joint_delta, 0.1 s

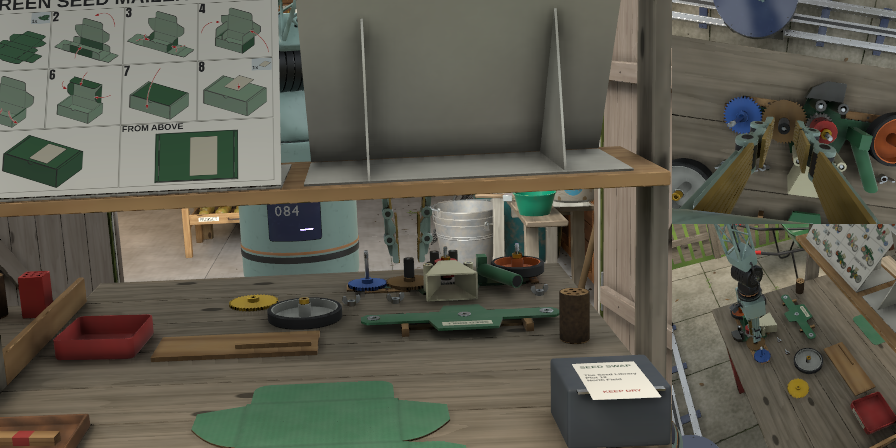R joints -24 41 128 -1 10 25, 570 245 924, 0 0 -100, 0 100 0, 34. Torso joints 231. Camera 2398 171 1363, -98 -3 -21, -2 100 -5

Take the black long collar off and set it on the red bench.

R500512501498485501500
